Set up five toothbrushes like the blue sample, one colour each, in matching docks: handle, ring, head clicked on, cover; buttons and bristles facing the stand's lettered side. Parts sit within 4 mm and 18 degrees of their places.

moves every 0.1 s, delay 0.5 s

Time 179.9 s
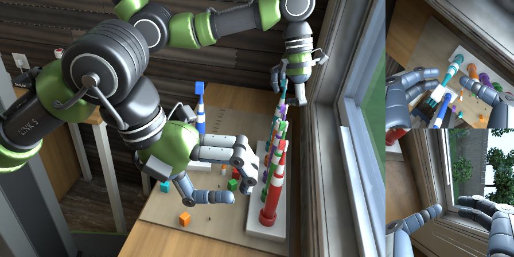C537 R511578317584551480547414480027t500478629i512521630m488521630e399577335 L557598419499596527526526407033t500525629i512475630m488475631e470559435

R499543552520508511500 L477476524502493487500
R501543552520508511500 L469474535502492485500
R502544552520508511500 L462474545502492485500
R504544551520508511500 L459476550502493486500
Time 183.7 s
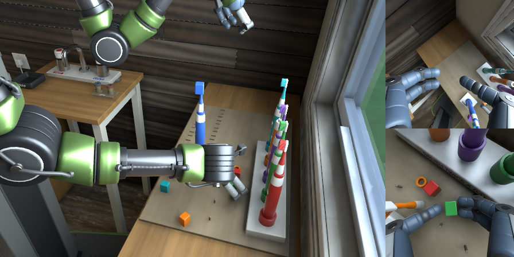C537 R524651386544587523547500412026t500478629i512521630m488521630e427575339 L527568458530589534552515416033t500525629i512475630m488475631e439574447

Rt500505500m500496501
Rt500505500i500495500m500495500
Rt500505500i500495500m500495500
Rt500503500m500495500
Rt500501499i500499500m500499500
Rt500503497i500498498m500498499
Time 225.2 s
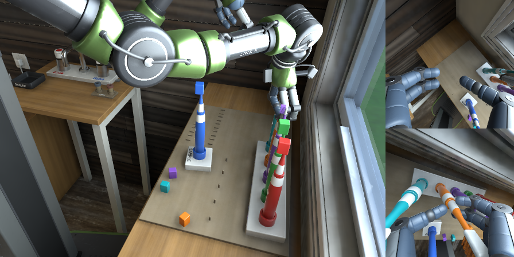C537 R553607404509596474514473405021t500482628i512522631m488517630e471545364 L527568458529590533552515416033t500525629i512475630m488475631e439574447

R499467499
R499462499
R499460499
R498462499
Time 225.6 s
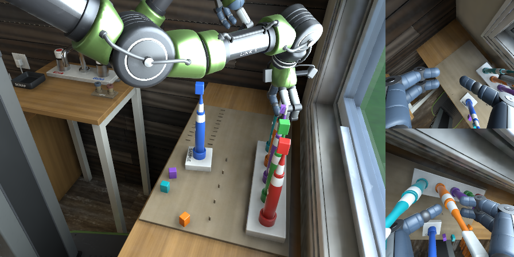C537 R553607404509596474514473405027t500478629i512523630m488523631e471546364 L527568458529590533552515416033t500525629i512475630m488475631e439574447

R497468498501498500500
R495474498502495500500
R485478494504491499500
R473482490506487499500
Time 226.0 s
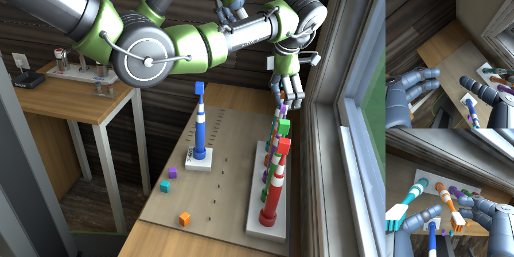C537 R553596404510596474514473405026t500478629i512521630m488521630e471545365 L527568458529590533552515416033t500525629i512475630m488475631e439574447

R457491483507486499500
R445502477507486499500
R438515471507487500500
R437525467506489500500
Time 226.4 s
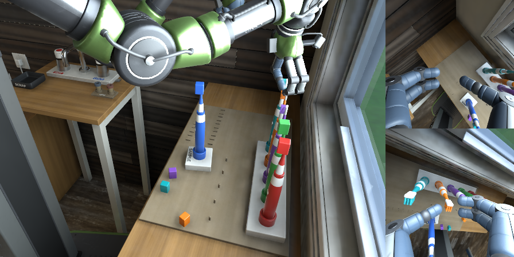C537 R552587404511597476518475405026t500478629i512521630m488521630e471546364 L527568458529590533552515416033t500525629i512475630m488475631e439574447

R441533465505490500500
R445538464504491500500
R449542463503492500500
R452545462503492500500
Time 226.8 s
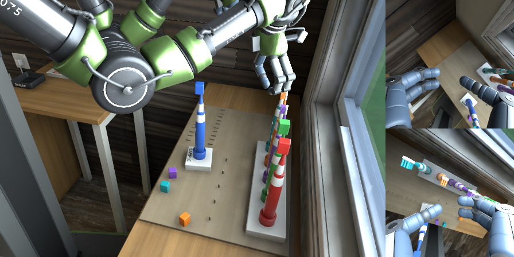C537 R537586398516598486532482407026t500478629i512521630m488521630e459559357 L527568458529590533552515416033t500525629i512475630m488475631e439574447

R455547461504492500500
R457549461504492500500
R459550460504491500500
R461551459504491499500
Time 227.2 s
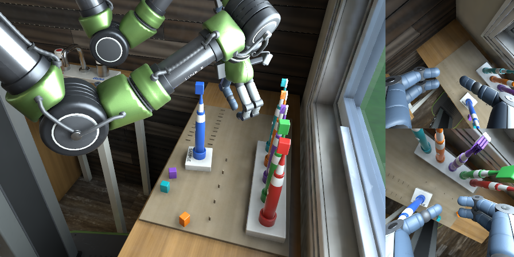C537 R519597387517598493542487410026t500478629i512521630m488521630e441571347 L527568458529590533552515416033t500525629i512475630m488475631e439574447

R464552459505489499500
R466553460506488499500
R470554463507485499500
R474552468508484499500
